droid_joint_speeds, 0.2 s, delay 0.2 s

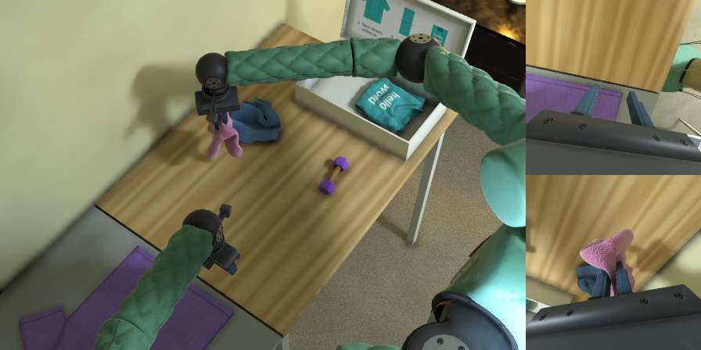R joints 72 26 -77 74 72 -89 -94, 937 -115 184, 0 -1 -100, 65 76 0, 11. L joints 90 50 -114 117 83 -59 -19, 659 181 152, 0 -18 -98, -100 -7 2, 51. Torso joints 795. Base. Camera 0 697 1670, 41 -41 -81, -75 -66 -4

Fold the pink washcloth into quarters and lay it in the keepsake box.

[-0.02, 0.06, 0.03, 0.03, 0.00, -0.01, 0.14, 0.95, 0.00, 0.00, 0.00, 0.00, 0.00, 0.00, 0.00, 0.54, 0.000, 0.000, 0.000, 0.00]
